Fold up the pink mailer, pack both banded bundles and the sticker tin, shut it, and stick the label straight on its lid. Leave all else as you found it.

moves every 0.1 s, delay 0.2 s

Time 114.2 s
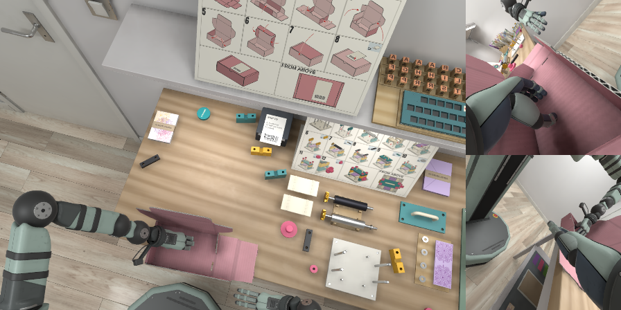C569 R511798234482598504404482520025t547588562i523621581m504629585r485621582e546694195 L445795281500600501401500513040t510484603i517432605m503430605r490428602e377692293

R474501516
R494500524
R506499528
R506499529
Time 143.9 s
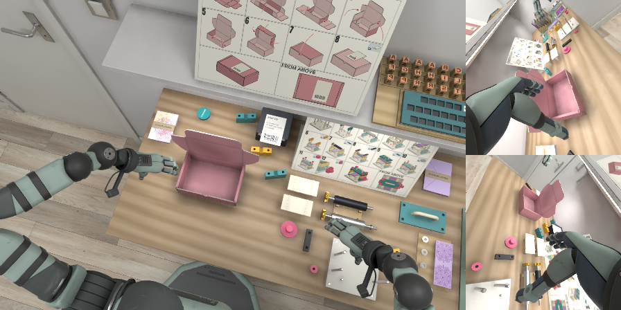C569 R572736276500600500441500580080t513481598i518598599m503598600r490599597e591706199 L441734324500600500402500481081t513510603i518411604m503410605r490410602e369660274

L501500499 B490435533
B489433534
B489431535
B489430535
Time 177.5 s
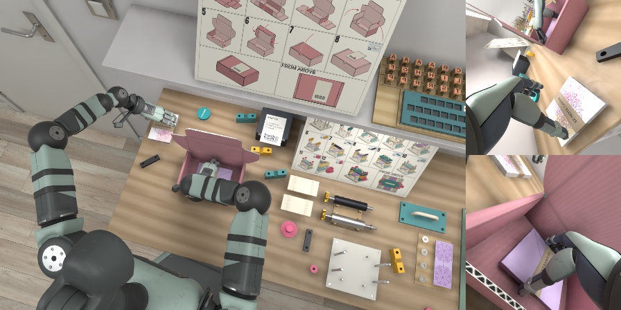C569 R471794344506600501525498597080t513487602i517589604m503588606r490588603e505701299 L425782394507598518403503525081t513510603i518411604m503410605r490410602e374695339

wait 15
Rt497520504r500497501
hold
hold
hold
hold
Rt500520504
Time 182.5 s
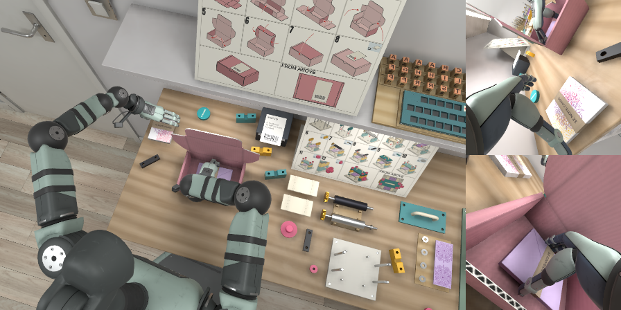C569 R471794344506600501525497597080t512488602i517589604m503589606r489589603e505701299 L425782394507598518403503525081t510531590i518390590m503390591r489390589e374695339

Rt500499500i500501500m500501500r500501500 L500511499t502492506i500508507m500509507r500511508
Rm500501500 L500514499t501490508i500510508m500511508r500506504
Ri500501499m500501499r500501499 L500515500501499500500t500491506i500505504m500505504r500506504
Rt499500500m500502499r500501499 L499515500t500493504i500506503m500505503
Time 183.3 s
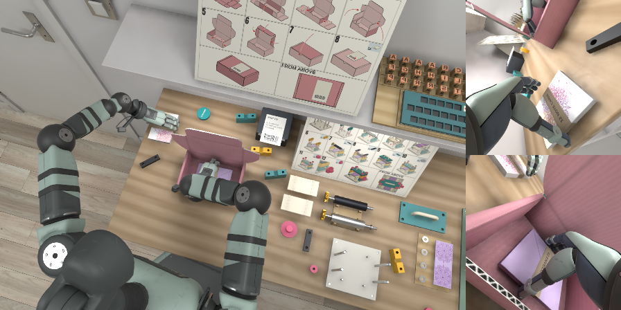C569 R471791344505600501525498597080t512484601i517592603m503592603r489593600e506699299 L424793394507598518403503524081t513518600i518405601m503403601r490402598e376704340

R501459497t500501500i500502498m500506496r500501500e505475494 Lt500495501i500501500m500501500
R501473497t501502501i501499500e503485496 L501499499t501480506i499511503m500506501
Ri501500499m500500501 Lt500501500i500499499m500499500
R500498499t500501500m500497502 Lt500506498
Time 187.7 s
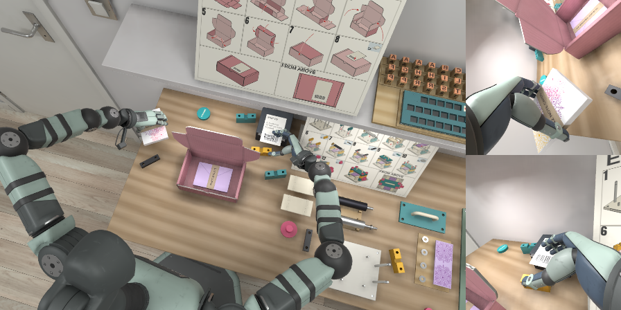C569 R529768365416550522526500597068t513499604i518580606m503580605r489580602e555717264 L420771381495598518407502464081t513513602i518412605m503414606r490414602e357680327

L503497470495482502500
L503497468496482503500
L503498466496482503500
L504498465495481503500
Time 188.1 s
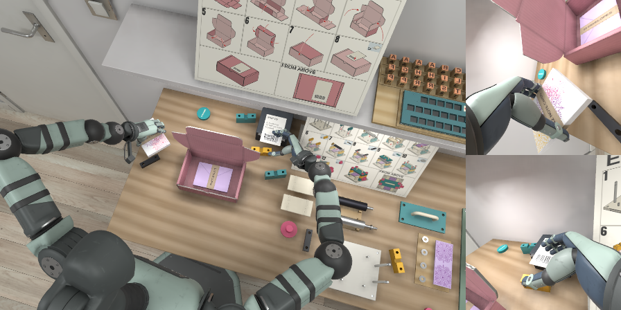C569 R529768365416550522526500597068t513499604i518580606m503580605r489580602e555717264 L420770369487599510420496440081t513513602i518412605m503414606r490414602e358675325

L505498466495481503500
L508498468495482502500
L517499471497483502500e547485508
L528500476499484502500
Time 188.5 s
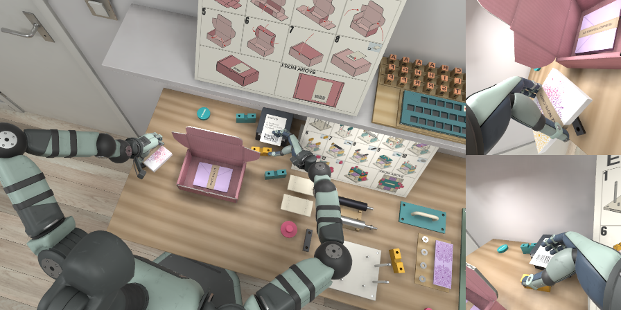C569 R529768365416550522526500597068t513499604i518580606m503580605r489580602e555717264 L422770355482598500439489421081t513513602i518412605m503414606r490414602e368668326

L541501482500486502500
L550501484501487501500
L555501486502487501500
L555501487503487501500
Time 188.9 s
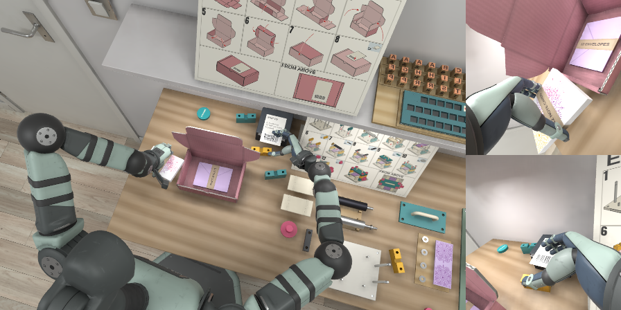C569 R530768365416550522526500597068t513499604i518580606m503580605r489580602e555717264 L438770347479598496457487411081t513513602i518412605m503414606r490414602e399663327

L554503488503488500500t499480504
L553506490505490499500
L552511495509494498500e553526485
L548514498511498497500e544535491
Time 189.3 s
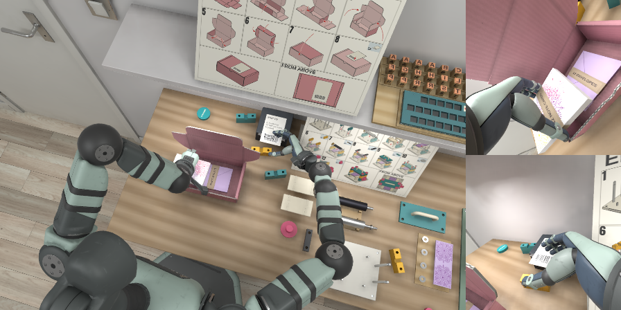C569 R530768364416550522526500597068t513499604i518580606m503580605r489580602e555717264 L461772342479598497473492404081t512513602i518412605m503414606r490414602e427666319

L530510499508500497500e525526497
L509503499e508511500
hold
hold
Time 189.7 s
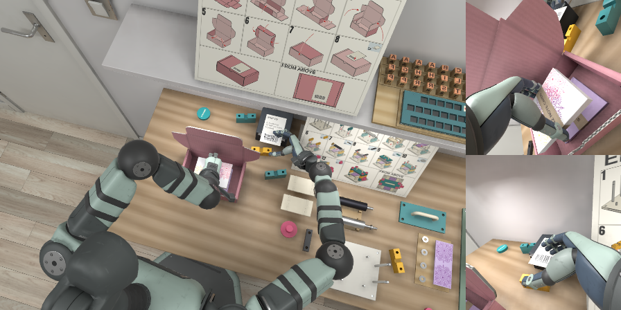C569 R530768365416550522526500597068t513499604i518580606m503580605r489580602e555717264 L475776341482598507475503403081t512513602i518412605m503414606r490414602e439676317

hold
hold
hold
hold
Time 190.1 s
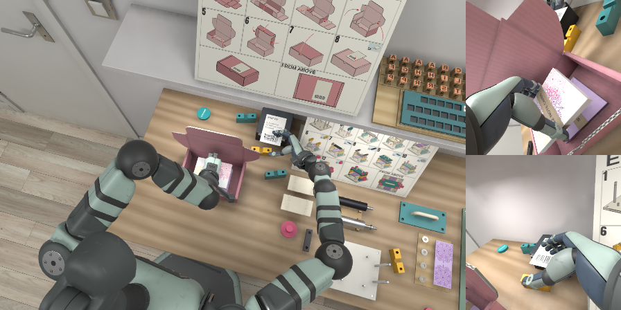C569 R530768364416550522526500597068t513499604i518580606m503580605r489580602e555717264 L475776341482598508475503403081t512513602i518412605m503414606r490414602e439676317

L497500500
L496500501
hold
hold
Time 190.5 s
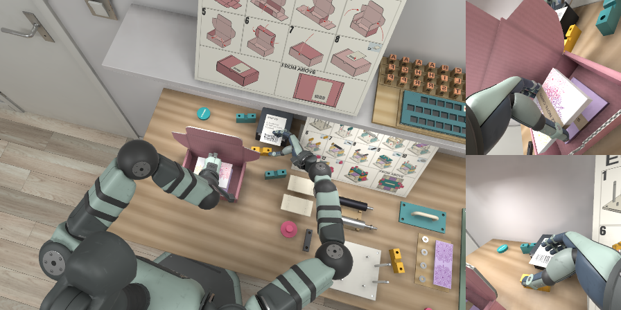C569 R530768364416550522526500597068t513499604i518580606m503580605r489580602e555717264 L474776341482598508475503403081t512513602i518412605m503414606r490414602e439676317

Lr501505501
hold
L499503500
L500516501e504517507
L500526502e504529512
L499528502e505530510
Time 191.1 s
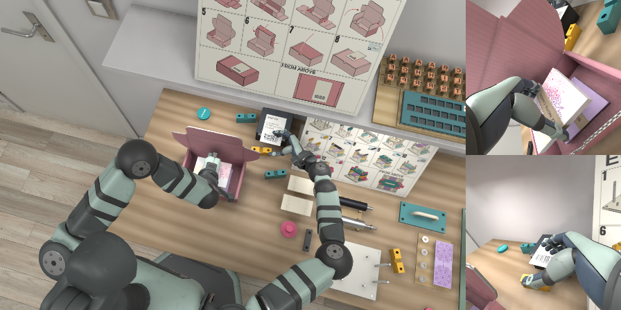C569 R530768364416550522526500597068t513499604i518580606m503580605r489580602e555717264 L474778342482598508475503403081t512513602i518412605m503414606r490415602e439679318

L499523502500500500500e504523506
L499517500e503517504
L499512499e501514504
L499506499e500509503
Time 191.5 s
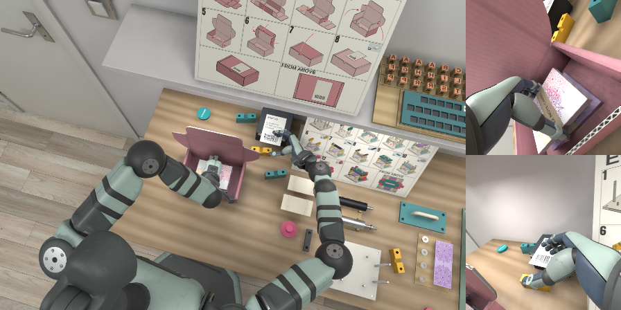C569 R530768365416550522526500597068t513499604i518580606m503580605r489580602e555717264 L475789343482598507475502403081t512513602i518412605m503414606r490415602e441688321

hold
hold
hold
hold
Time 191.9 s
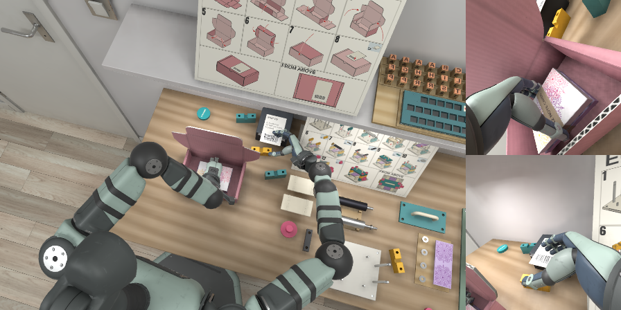C569 R530768364416550522526500597068t513499604i518580606m503580605r489580602e555717264 L475791343482598507475503403081t512513602i518412605m503414606r490415602e441691322

Lt499483504i499508503m501505500r500504501
Lt499492502i500504501m500502500r500502500
Lt501500500i500499500m499500500r500499500
Lt501500500m500499500
Lt500501500m500499500
Li500499499m500498500r500499500
Lt499501500i500497499m500497500r500498500
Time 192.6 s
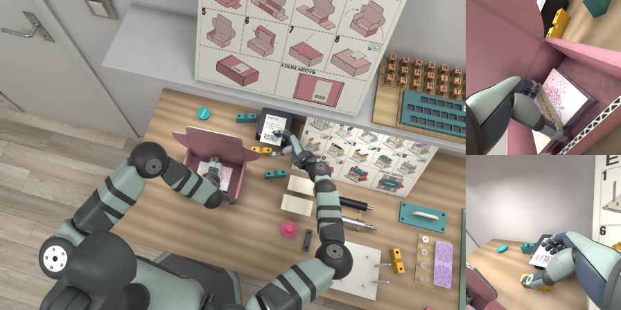C569 R530768364416550522526500597068t513499604i518580606m503580605r489580602e555717264 L475791343482598507475503403081t513515602i518411604m503413606r490414602e441690322

Lt500504498i500493496m500494498r500494498
Lt500503498i500491495m500494497r500493497
Lt500501499i500495497
Li500497498
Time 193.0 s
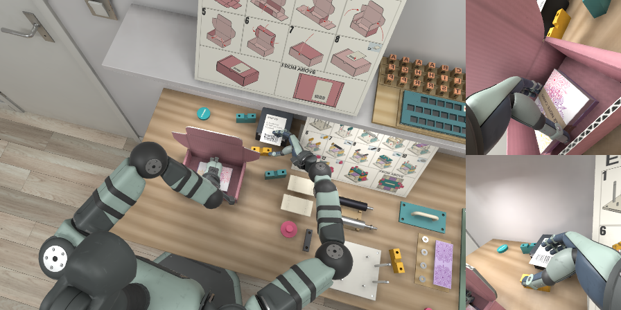C569 R530768364416550522526500597068t513499604i518580606m503580605r489580602e555717264 L475791343482598507475503403081t513517601i517409603m503409605r490410601e441690322

Li500499499m500498500
Lm500498499r500499500
Lt500499500m500498499
Lt500499500m500498499
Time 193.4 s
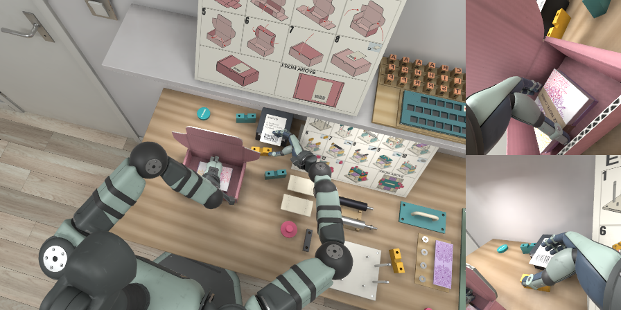C569 R530768364416550522526500597068t513499604i518580606m503580605r489580602e555717264 L475791343482598507475503403081t513517601i517409603m503407603r490406599e441690322

hold
hold
Lm501498500
hold
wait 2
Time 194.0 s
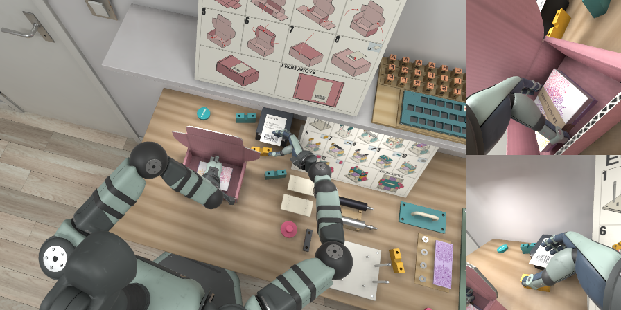C569 R530768364416550522526500597068t513499604i518580606m503580605r489580602e555717264 L475791343482598507475503403081t513515601i517410604m504405603r490405599e441690322

L499489499
L498475498
L498465497m499500500
L498464497m499501500
L498475498
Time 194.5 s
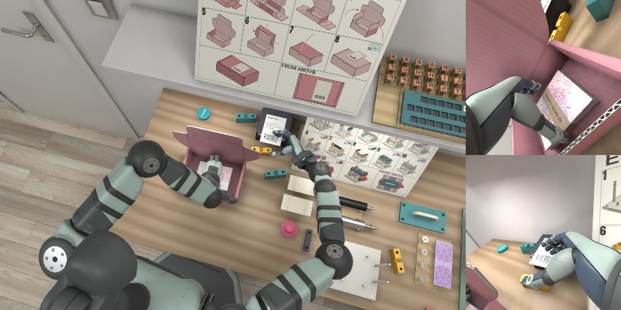C569 R530768365416550522526500597068t513499604i518580606m503580605r489580602e555717264 L475784342482598507475503403081t513515601i517410604m504404603r490405599e439684321

L499489498m500501500
hold
hold
hold
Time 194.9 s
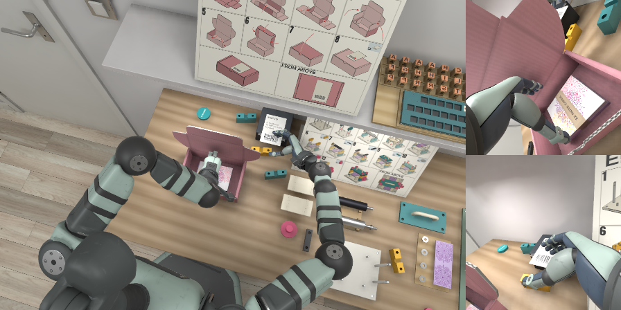C569 R530768364416550522526500597068t513499604i518580606m503580605r489580602e555717264 L475776342482598507475503403081t513515601i517409604m503405603r490405599e437679320

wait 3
L499500499
hold
hold
L477493498496500501500t500499500i500499499m500501500r500501500
L455488497491500502500t500496502i500506502m500505502r500504502
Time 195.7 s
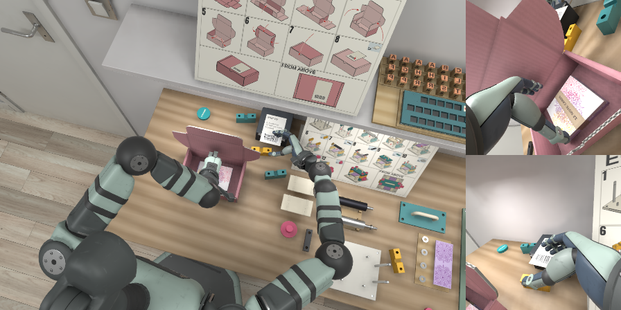C569 R530768364416550522526500597068t513499604i518580606m503580605r489580602e555717264 L475776342482598507475503403081t513515601i517409603m503405603r490405599e437679320

L444488501491501501500t500493504m500508503r500507503e445482523
L443492506493502500500t500490503i500505501m500510502r500510502e442488521
L445495509495503500500t500489502i501502500m500511501r500511501e440492517
L446496511496503499500i501500499m500505500r500506500
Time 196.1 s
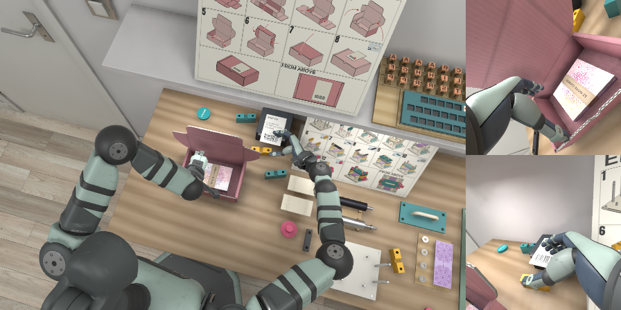C569 R529768364416550522526500597068t513499604i518580606m503580605r489580602e555717264 L457772342481598498474492404081t513512603i517416606m503411605r490410602e417672329

L446497512497503499500i500498499m500504500r500504500
L446498514497503498500i500497498
L452498519498504498500i500497498
L461499525499504498500t500499500i500494498
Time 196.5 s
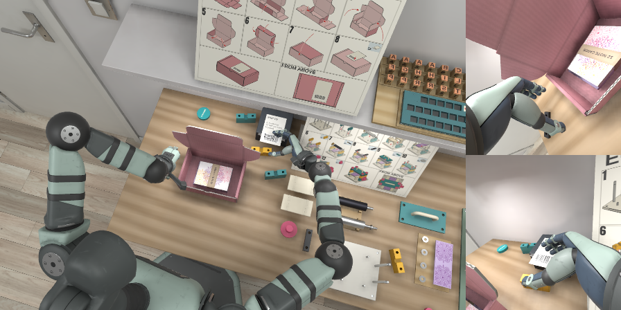C569 R530768364416550522526500597068t513499604i518580606m503580605r489580602e555717264 L435771347482598493469487406069t513502604i517421607m503419605r490418602e388670332

L474500535502505496500t500494501i500495499m500502500e447521494
L484501544504506495500t500500501i500493498m500501500e457524495
L491501550506507495500t500501500i500498499
L495501553507507495500i500500499m500499500
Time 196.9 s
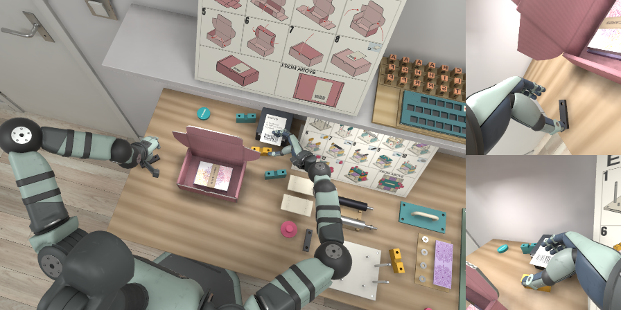C569 R529768364416550522526500597068t513499604i518580606m503580605r489580602e555717264 L421771360486599494463489408067t513499605i517418606m503420605r490419602e364678330

L500502552506507495500i500500499
L505503552505507495500
L512503551503506496500
L518504550501506497500t500499500i500494498
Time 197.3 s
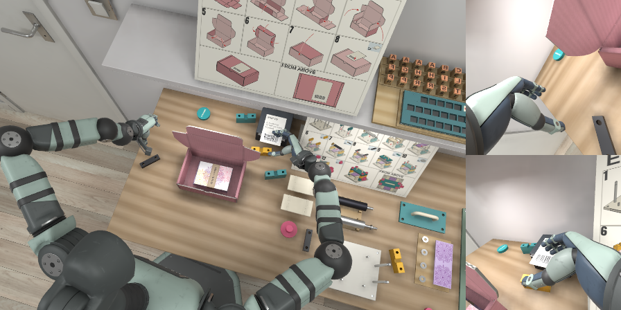C569 R529768365416550522526500597068t513499604i518580606m503580605r489580602e555717264 L420772382494600502453499412068t513501604i517421607m503420605r490419602e361684331

L525505546499506497500t500491501i500497499m500503500
L528505540499505497500t501484501i500501500m500505500
L534506529500504498500t501481500i500505501m500506500
L540507516t500507499i501497498m500498500
